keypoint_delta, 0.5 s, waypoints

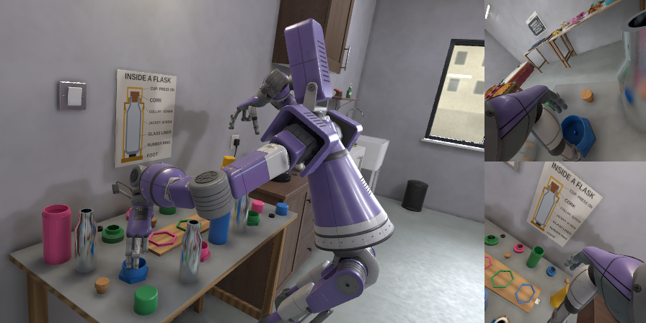R 29 175 1215, 0 100 0, -86 0 52, 96, tips 15 -12 123, 24 105 124, 6 106 125, -10 40 66. L -243 506 783, 0 100 0, -24 0 97, 77, tips 15 -1 124, 23 -92 126, 6 -93 125, -10 -40 66. Base. Camera 571, 3 24 97, 99 -13 0

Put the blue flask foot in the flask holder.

R500500500t500500500i500500500m499500500r500500500 L504532501502501488495501514t500493500i500505500m500508500r500500500
